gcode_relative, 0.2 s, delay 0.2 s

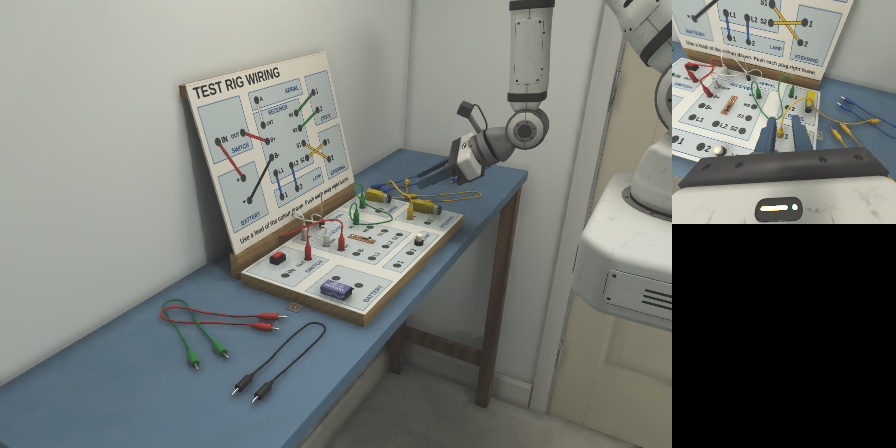R 509 -102 939, 82 15 -56, 29 -94 17, 22. Base. Camera 91 908 1346, 48 -77 -43, -85 -53 0

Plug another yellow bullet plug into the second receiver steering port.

G91 G1 X4.4 Y-5.7 Z12.0 A-6.4 B1.9 C4.2 S21.5
